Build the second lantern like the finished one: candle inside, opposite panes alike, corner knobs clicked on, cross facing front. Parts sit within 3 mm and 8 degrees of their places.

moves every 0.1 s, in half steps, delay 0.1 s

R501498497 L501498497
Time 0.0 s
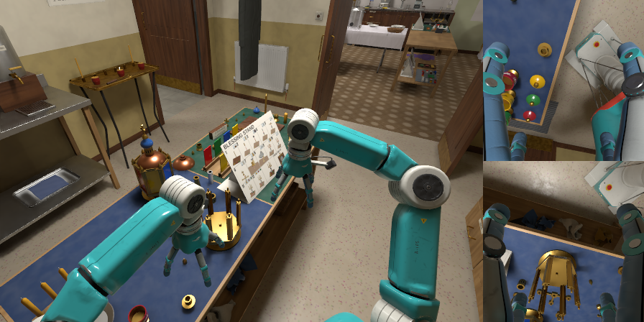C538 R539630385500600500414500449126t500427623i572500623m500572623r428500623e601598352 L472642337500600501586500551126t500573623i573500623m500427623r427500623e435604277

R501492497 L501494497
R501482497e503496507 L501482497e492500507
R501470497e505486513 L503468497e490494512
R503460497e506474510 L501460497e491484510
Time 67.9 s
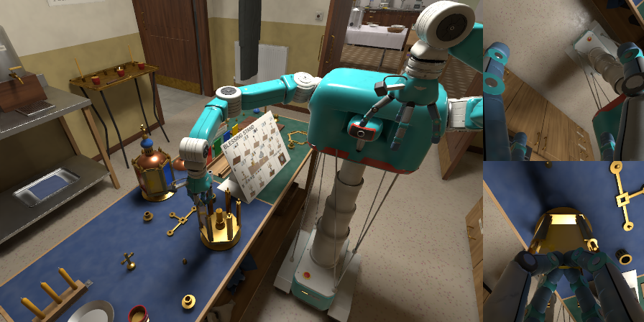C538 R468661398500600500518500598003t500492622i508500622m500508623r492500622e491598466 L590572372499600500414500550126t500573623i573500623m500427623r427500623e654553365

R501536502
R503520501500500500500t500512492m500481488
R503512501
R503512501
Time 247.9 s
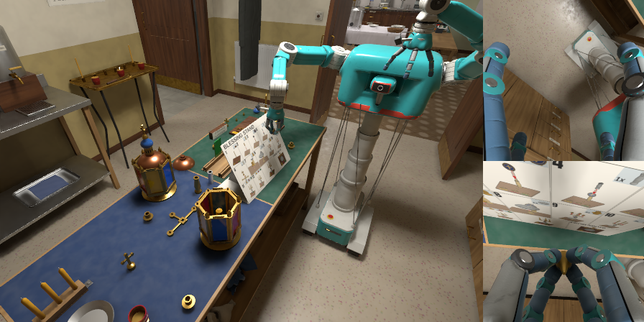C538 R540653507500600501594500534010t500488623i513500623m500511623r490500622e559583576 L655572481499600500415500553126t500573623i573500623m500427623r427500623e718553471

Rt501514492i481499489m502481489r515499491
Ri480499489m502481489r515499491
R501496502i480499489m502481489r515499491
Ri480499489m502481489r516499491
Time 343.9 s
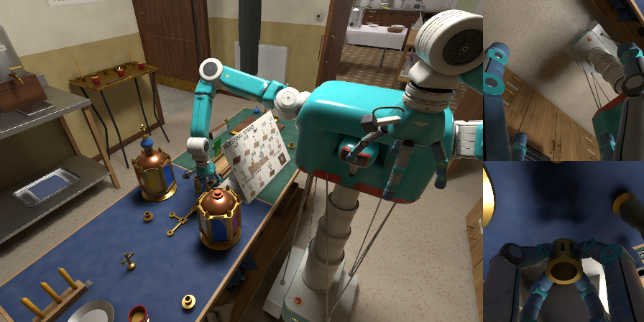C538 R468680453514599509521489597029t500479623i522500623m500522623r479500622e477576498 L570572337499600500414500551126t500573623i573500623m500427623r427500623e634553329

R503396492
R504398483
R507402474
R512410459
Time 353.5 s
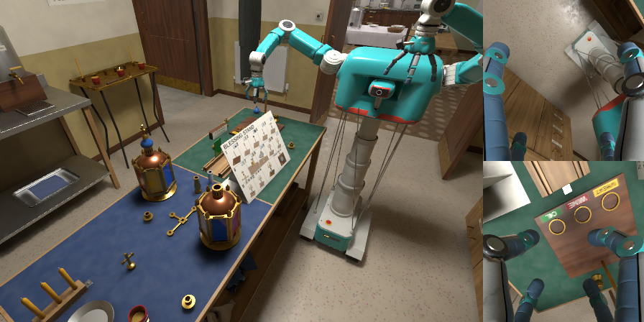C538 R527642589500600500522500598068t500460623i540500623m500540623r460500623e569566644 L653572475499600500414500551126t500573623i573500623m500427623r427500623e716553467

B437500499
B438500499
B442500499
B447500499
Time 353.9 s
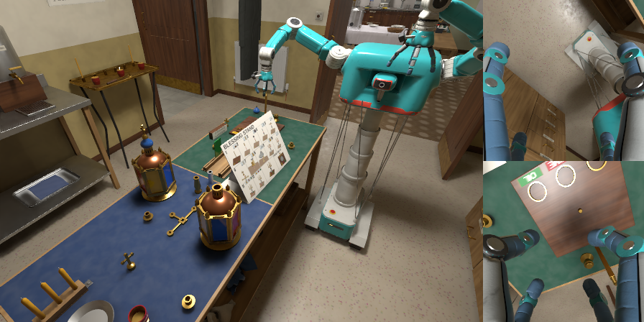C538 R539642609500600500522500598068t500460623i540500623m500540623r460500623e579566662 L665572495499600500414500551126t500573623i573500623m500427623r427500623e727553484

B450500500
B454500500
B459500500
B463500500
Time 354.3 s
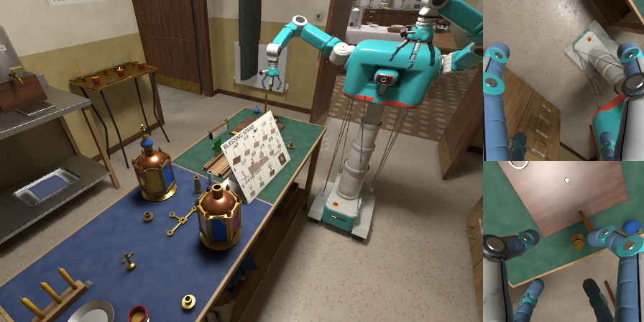C538 R550642628500600500522500598068t500460623i540500623m500540623r460500623e591566681 L676572514499600500414500551126t500573623i573500623m500427623r427500623e738553503

B468500500
B474500500
B478500500
B483500500
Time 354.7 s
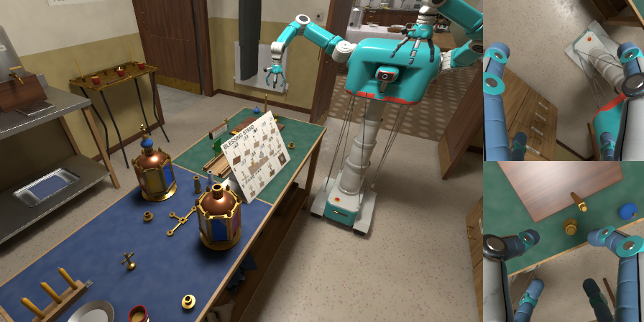C538 R557642640500600500522500598068t500460623i540500623m500540623r460500623e599566695 L683572526499600500414500551126t500573623i573500623m500427623r427500623e746553517

B489500500
B495500500
hold
hold
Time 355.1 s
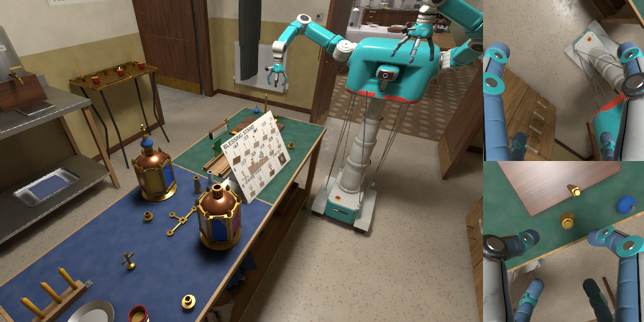C538 R559642643500600500522500598068t500460623i540500623m500540623r460500623e600566698 L685572528499600499414500551126t500573623i573500623m500427623r427500623e748553520

hold
hold
R492500518
R477504535
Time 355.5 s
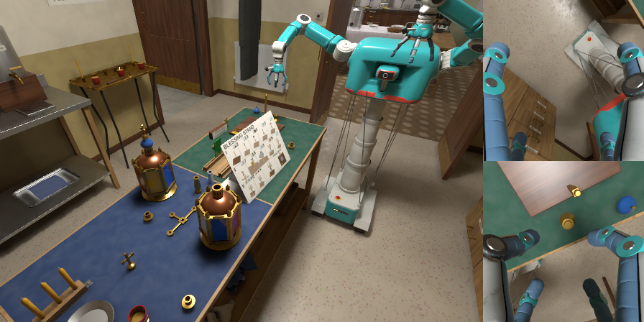C538 R559642643500600500522500598068t500460623i540500623m500540623r460500623e600566698 L684572528499600500414500551126t500573623i573500623m500427623r427500623e748553520

R461510556
R451514573
R446522583
R442530584
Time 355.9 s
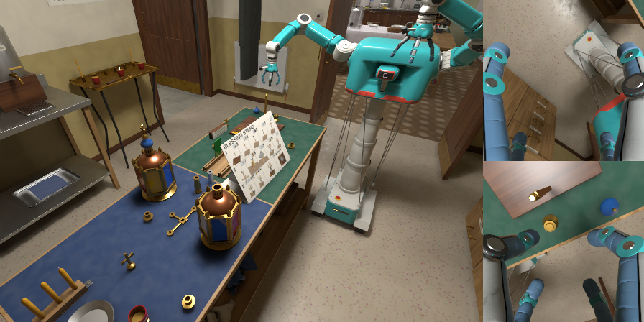C538 R548646658500600500522500598068t500460623i540500623m500540623r460500623e602566699 L684572528499600500414499551126t500573623i573500623m500427623r427500623e748553520

R445544581
R449556573
R458572563500500500500
R466584550
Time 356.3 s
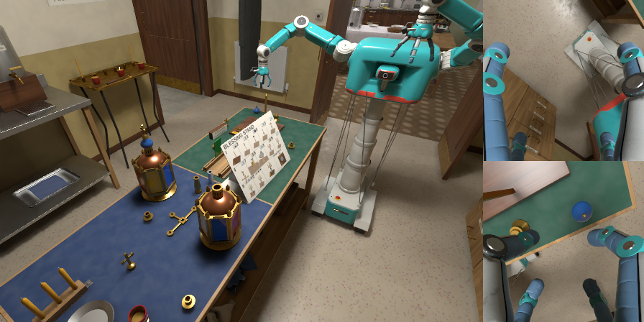C538 R537656672500600500522500598068t500460623i540500623m500540623r460500623e598569696 L684572528499600500414499551126t500573623i573500623m500427623r427500623e748553520

R475594535
R483598524
R492598514
R496590506
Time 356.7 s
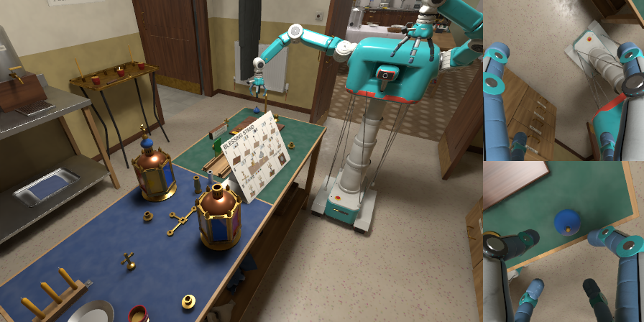C538 R532680679500600500522500598068t500460623i540500623m500540623r460500623e588581687 L684572528499600500414500551126t500573623i573500623m500427623r427500623e748553520

R501570502
R501544502
R503520501
hold
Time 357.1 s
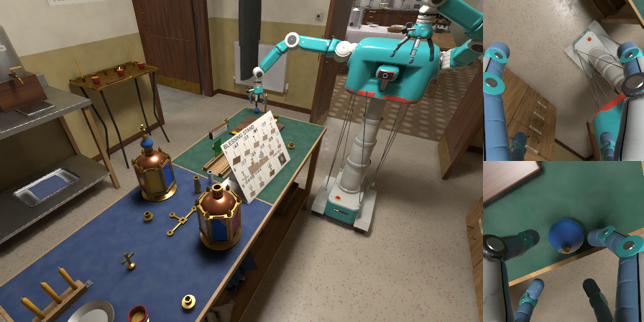C538 R532691679500600500522500598068t500460623i540500623m500540623r460500623e586589684 L684572528499600500414500551126t500573623i573500623m500427623r427500623e748553520

hold
hold
R496512501
R493528505497498499500e490528480
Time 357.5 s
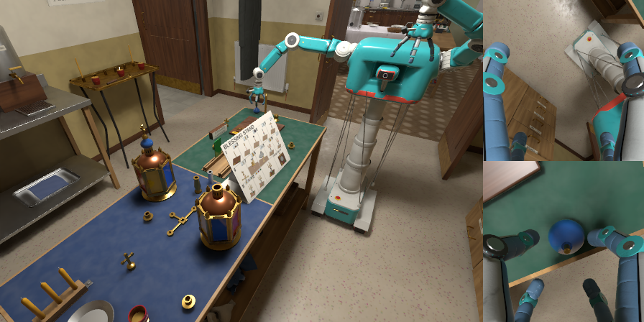C538 R532693679500600500522500598068t500460623i540500623m500540623r460500623e585590683 L684572528499600500414500551126t500573623i573500623m500427623r427500623e748553520

R495546504e490542478
R497552499
R503544501
R501530502
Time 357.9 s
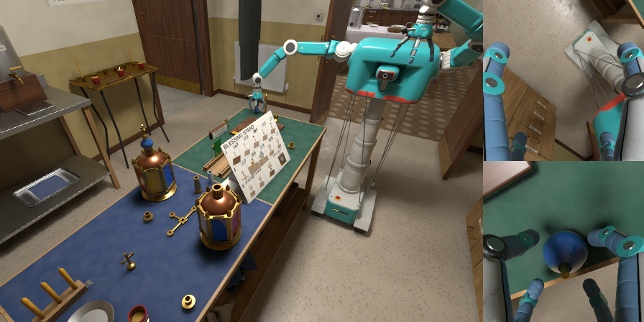C538 R531703680501600499521500598068t500460623i540500623m500540623r460500623e583599679 L684572528499600500414500551126t500573623i573500623m500427623r427500623e748553520

R501520502
R500516500
hold
R500502500
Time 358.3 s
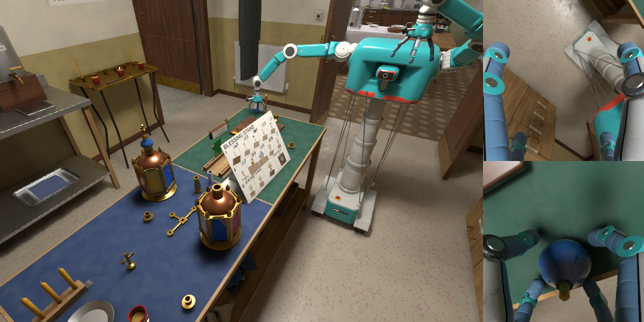C538 R531707680500600499521500598068t500460623i540500623m500540623r460500623e583603678 L684572528499600500414500551126t500573623i573500623m500427623r427500623e748553520

hold
hold
Rt500504500i496500500m500496500r504500500
R501496502t500505500i495500500m500495500r505500500
Rt500505500i495500500m500495500r505500500
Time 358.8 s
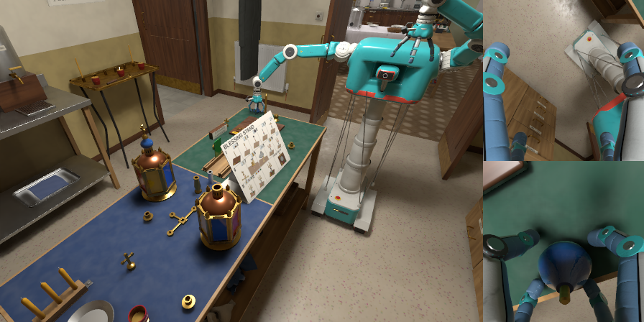C538 R531707680500600499521500598064t500461623i539500623m500539623r461500623e583603678 L684572528499600500414500551126t500573623i573500623m500427623r427500623e748553520

Rt500505500i495500500m500495500r505500500
R503498501t500505500i495500500m500495500r505500500
Rt500505500i495500500m500495500r505500500
Rt500505500i495500500m500495500r505500500
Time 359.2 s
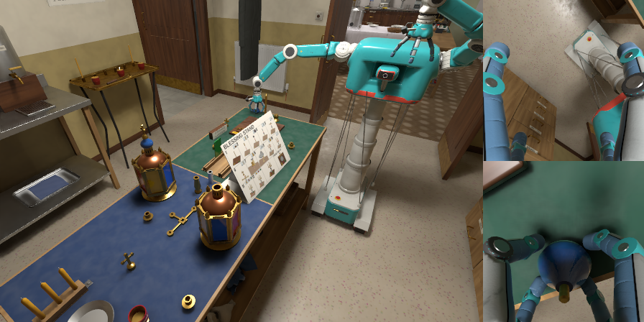C538 R531707680500600499521501598052t500468623i533500623m500533623r467500623e583603678 L684572528499600500414500551126t500573623i573500623m500427623r427500623e748553520

Rt500505500i495500500m500495500r505500500
Rt500501500i499500500m500499500r501500500
Rt500507498i490500497m500489497r510500497
Rt500514495i480500493m500480493r519500493
Rt500519492i474500489m500474489r525500489
R500496500
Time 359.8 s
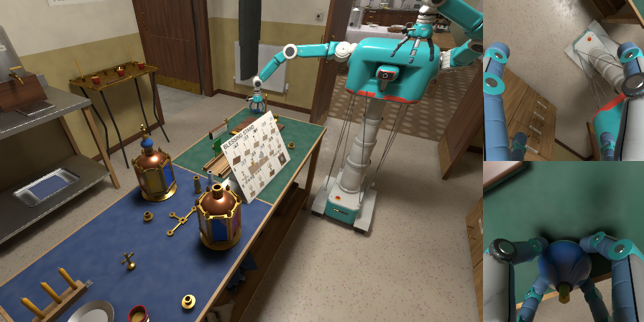C538 R531707680500600499521500598046t500471623i530500623m500530623r471500623e583603678 L684572528499600500414500551126t500573623i573500623m500427623r427500623e748553520

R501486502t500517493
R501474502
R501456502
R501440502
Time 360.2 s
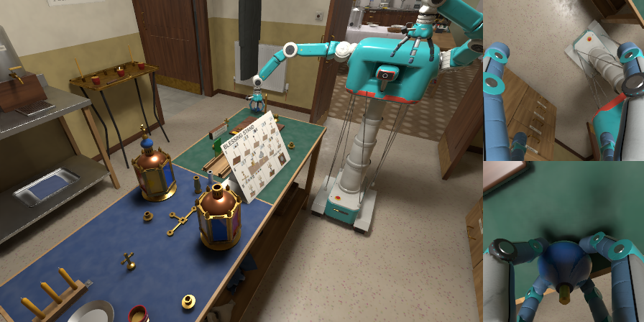C538 R531702680500600499521500598046t500471623i530500623m500530623r471500622e584598680 L684572528499600500414500551126t500573623i573500623m500427623r427500623e748553520

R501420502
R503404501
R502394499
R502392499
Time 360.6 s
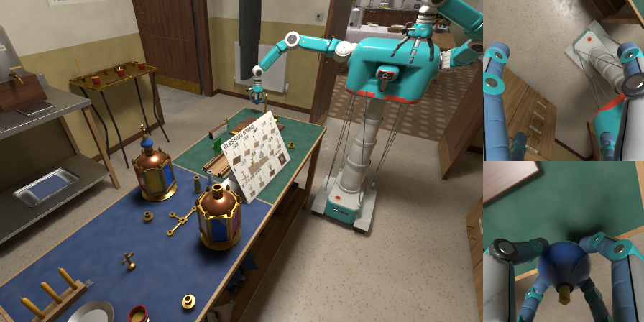C538 R531686680500600500521500598037t500475622i525500622m500525622r476500621e586587684 L684572528499600500414500551126t500573623i573500623m500427623r427500623e748553520

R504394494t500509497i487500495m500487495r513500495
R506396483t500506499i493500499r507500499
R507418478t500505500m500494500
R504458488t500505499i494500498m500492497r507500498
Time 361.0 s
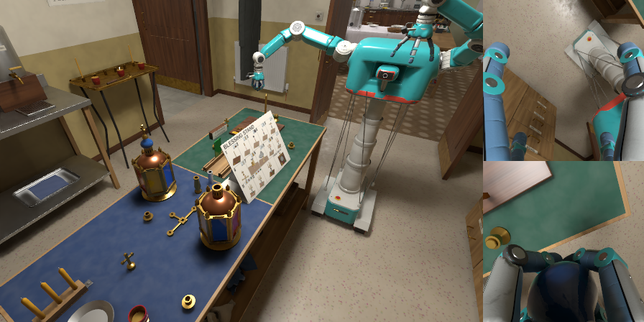C538 R532662677500600499521501598005t500490617i507500615m500508616r493500615e594573692 L684572528499600500414500551126t500573623i573500623m500427623r427500623e748553520

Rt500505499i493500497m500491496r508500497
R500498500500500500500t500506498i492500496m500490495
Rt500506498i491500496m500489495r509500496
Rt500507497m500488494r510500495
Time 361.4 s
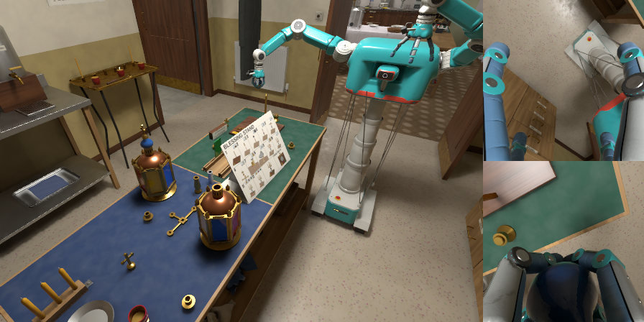C538 R532661676500600500521500598002t500492618i506500616m500507617r494500617e594573693 L684572528499600500414500551126t500573623i573500623m500427623r427500623e748553520

Ri490500495m500487493
R501510502501500502500t500508496i489500494m500486491r511500493
R500526500503500503500
R502546499506500504500m500485491r512500493
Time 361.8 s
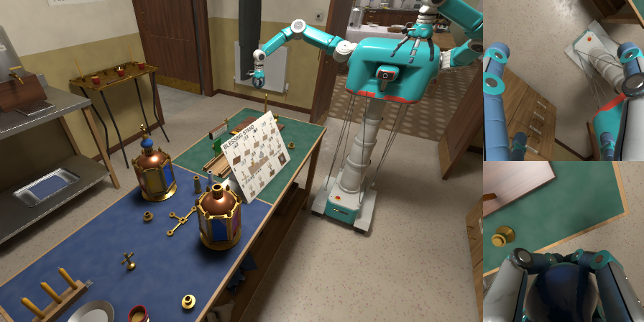C538 R532664676499600501521500598001t500492619i506500617m500507618r494500617e593574692 L684572528499600500414500551126t500573623i573500623m500427623r427500623e748553520

R502564499507500506500i489500493
R503574501507500508500m500485490
R503578501507500508500t500509496i488500493
R500576500507500508500t500509495m500484489
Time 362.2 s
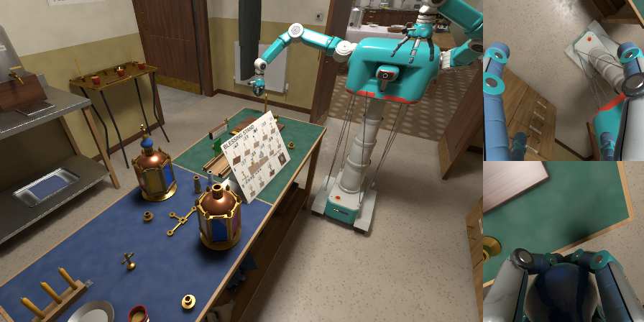C538 R532680676494600506521495598001t500492619i506500618m500507618r495500618e589580688 L684572528499600500414500551126t500573623i573500623m500427623r427500623e748553520

R500576500507500508500
R502574499507500508500t500509494i487500492m500483488
R500572500509500507500r512500493
R500560500507500506500
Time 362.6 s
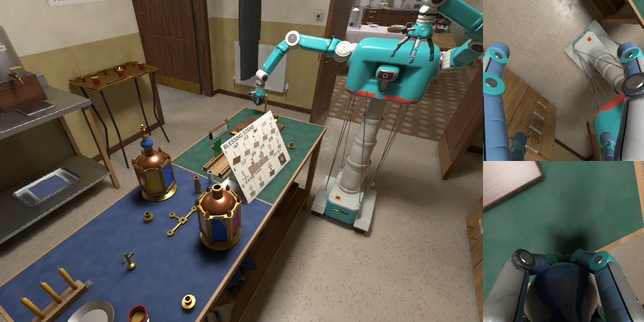C538 R532697676489599512522491597001t500493619i505500618m500507618r495500618e585589682 L684572528499600500414500551126t500573623i573500623m500427623r427500623e748553520

R503544501504500505500
R501528502
R501524502
R501522502m500482487
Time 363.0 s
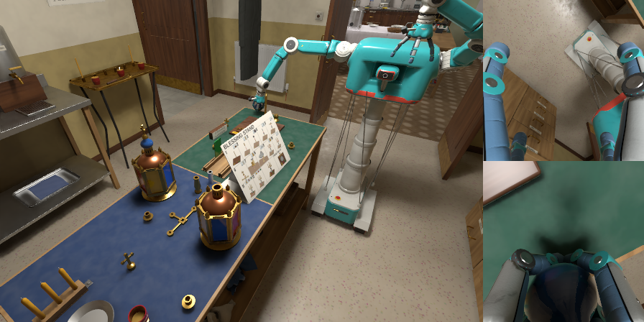C538 R532705676487598514522489597001t500493620i505500618m500507618r494500618e584595679 L684572528499600500414500551126t500573623i573500623m500427623r427500623e748553520

R502520499r512500493
R500512500
Rr511500494
hold
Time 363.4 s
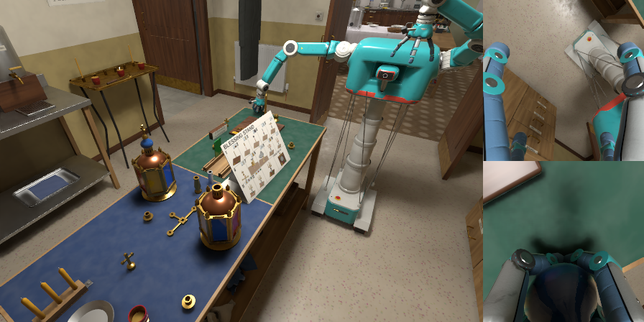C538 R532709676487598514522490597001t500493620i505500618m500507618r494500619e583598678 L684572528499600500414500551126t500573623i573500623m500427623r427500623e748553520

Rt500510494
Rt500509495i488500493m500483488r510500494
Rt500504498i495500497m500492495r505500498
Rt500499500i500500499m500501500r499500500
Rt500498500i502500500m500502500r498500500
Rt500497500i503500500m500502500r497500500
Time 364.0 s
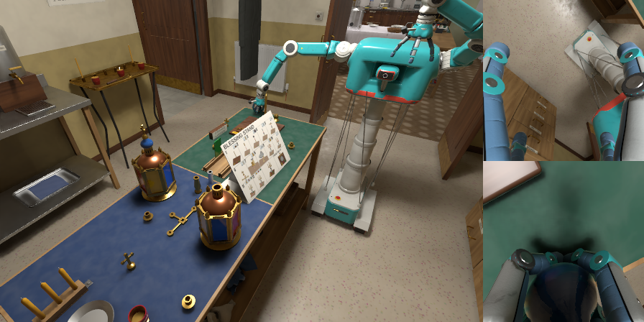C538 R532708676487598514522490597004t500491621i507500619m500508619r493500619e583598678 L684572528499600500414500551126t500573623i573500623m500427623r427500623e748553520

Rt500497499i503500500m500503500r497500500
Rt500493501i508500502m500507502r492500502
Rt500491502i510500503m500509503r489500503
Rt500492502i510500503m500509503r488500503
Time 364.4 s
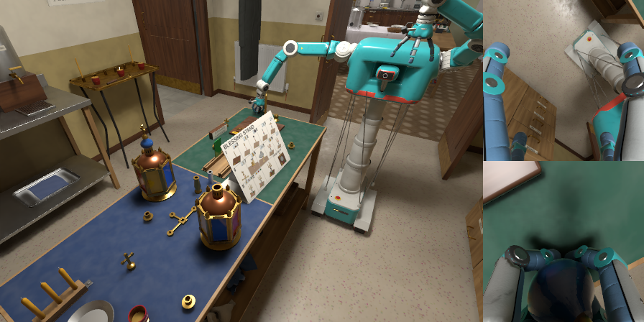C538 R532708676487598514522490597018t500484621i514500620m500515621r486500621e583598678 L684572528499600500414500551126t500573623i573500623m500427623r427500623e748553520

Rt500495502i507500503r489500503
Rm500504501r496500501
Rt500499501m500503501
Ri501500500
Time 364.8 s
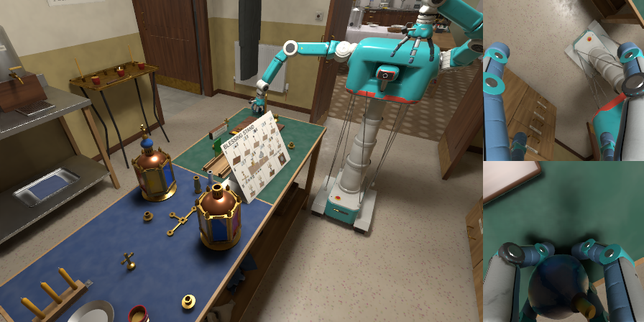C538 R532708676487598514522490597030t500478623i521500623m500522623r477500623e583598678 L684572528499600500414500551126t500573623i573500623m500427623r427500623e748553520

Ri501500500
hold
Rr501500500
hold
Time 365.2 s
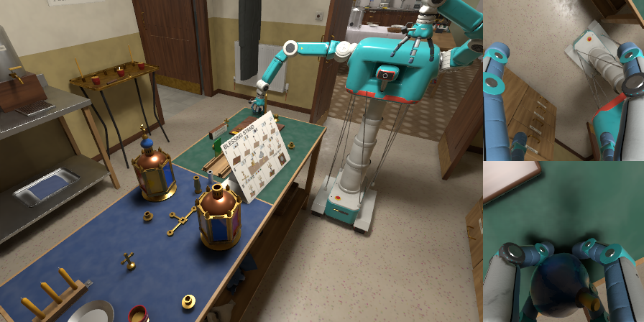C538 R532708676487598514522490597032t500478624i521500623m500523623r477500623e583598678 L684572528499600500414500551126t500573623i573500623m500427623r427500623e748553520

Rr496500500
Rr495500499
hold
Rr494500500
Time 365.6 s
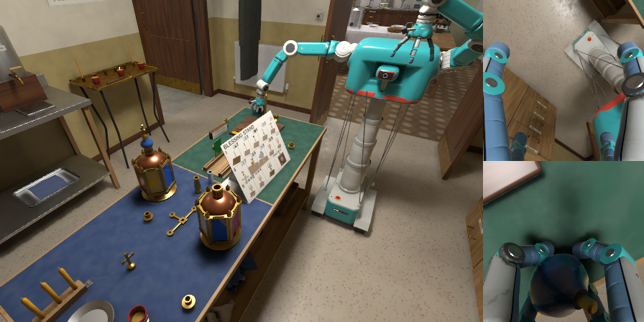C538 R532708676487598514522490597032t500478624i521500623m500523623r474500623e583598678 L684572528499600500414500551126t500573623i573500623m500427623r427500623e748553520

hold
hold
hold
Rr499500500
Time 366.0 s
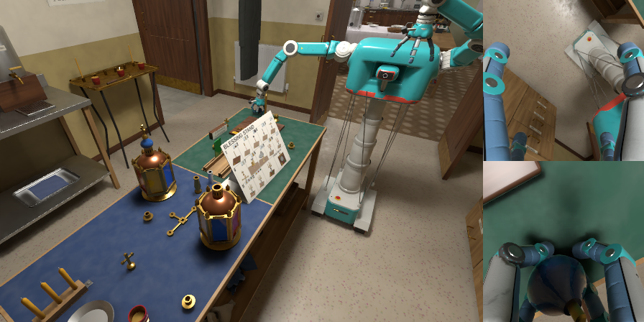C538 R532708676487598514522490597032t500478624i521500623m500523623r469500623e583598678 L684572528499600500414500551126t500573623i573500623m500427623r427500623e748553520

Rr499500500
hold
hold
R501496502500500494500
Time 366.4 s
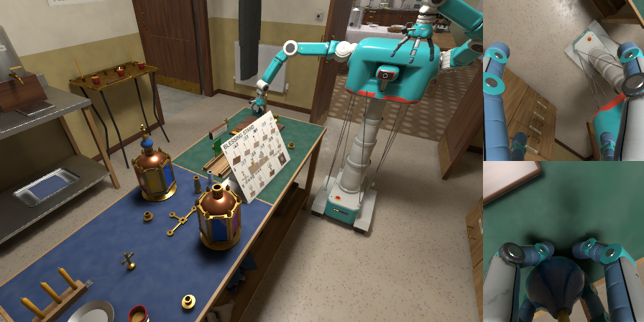C538 R532708676487598514522490597032t500478624i521500623m500523623r468500623e583598678 L684572528499600500414500551126t500573623i573500623m500427623r427500623e748553520

R501496502498500490500r501500500
R500498500497500493500r502500500
hold
Rr503500500
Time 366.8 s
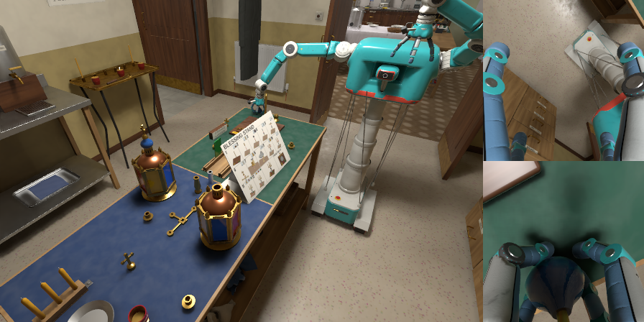C538 R532708676492599513521489597032t500478624i521500623m500523623r468500623e583600678 L684572528499600500414500551126t500573623i573500623m500427623r427500623e748553520

hold
Rt500493500m500504500r498500500
Rt500492499m500505500r494500500
Rt500492499m500505499
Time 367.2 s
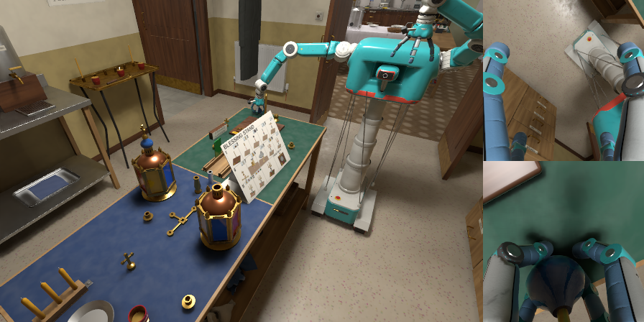C538 R532708676492599513521489597040t500472624i521500623m500526624r467500624e583600678 L684572528499600500414500551126t500573623i573500623m500427623r427500623e748553520

Rt500493499m500505499r494500499
Rt500499500m500501500r497500499
Rt500503501m500499501r501500500
Rt500505501
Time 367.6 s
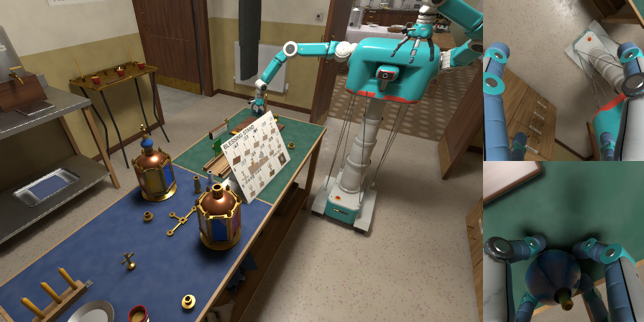C538 R532708676492599513521489597048t500468623i521500623m500529623r462500623e583600678 L684572528499600500414500551126t500573623i573500623m500427623r427500623e748553520

Rm500498500r503500500
Rt500502500m500498500r502500500
hold
Rt500502499r503500500
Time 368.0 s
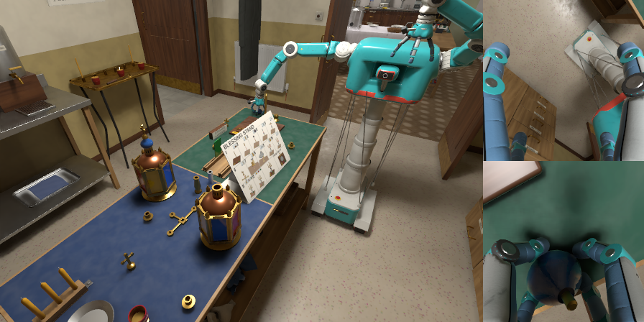C538 R532708676492599513521490597042t500472624i521500623m500527624r464500623e583600678 L684572528499600500414500551126t500573623i573500623m500427623r427500623e748553520

Rt500504499m500498499r504500500
Rm500497499r504500500
Rt500504500m500496499r492500501
Rm500495499r490500501
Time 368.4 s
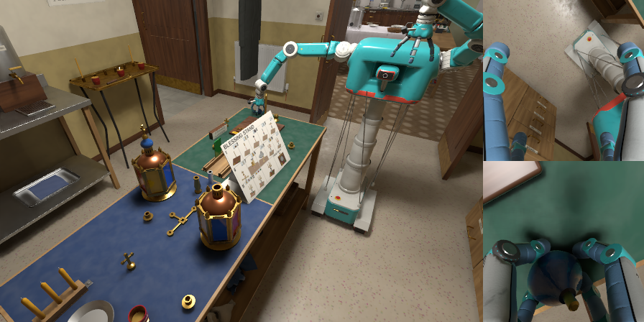C538 R532708676492599513521490597041t500473624i522500623m500527624r464500624e583600678 L684572528499600500414500551126t500573623i573500623m500427623r427500623e748553520

Rr490500501
Rt500501499m500495498r491500499
Rt500499499m500497499r493500499
Rt500497499m500499499r495500498
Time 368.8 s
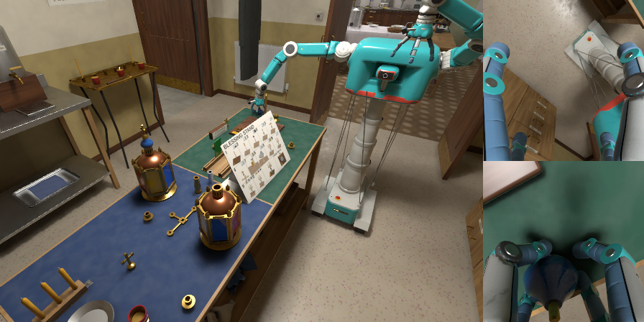C538 R532708676492599513521489597036t500475623i522500623m500524623r453500624e583600678 L684572528499600500414500551126t500573623i573500623m500427623r427500623e748553520

Rt500496500m500502501
Rt500498500m500503501r501500499
Rt500500501r502500500
Rt500501500
Rt500502500
hold
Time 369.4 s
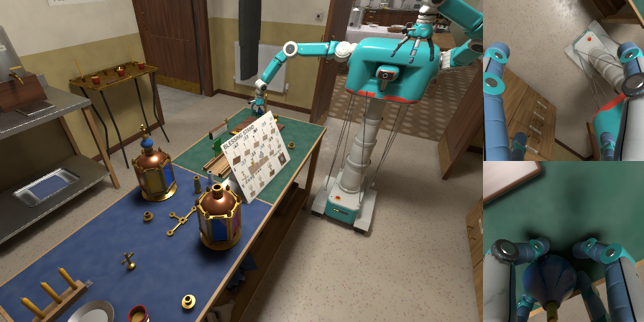C538 R532708676492599513521490597039t500473623i522500623m500526623r452500623e583600678 L684572528499600500414500551126t500573623i573500623m500427623r427500623e748553520

Rt500501500
Rt500489500i505500500m500506500
Rt500488501i507500501m500507501
Rt500488501i507500501m500507501
Rt500488500i507500501m500507501
Ri507500500m500507500
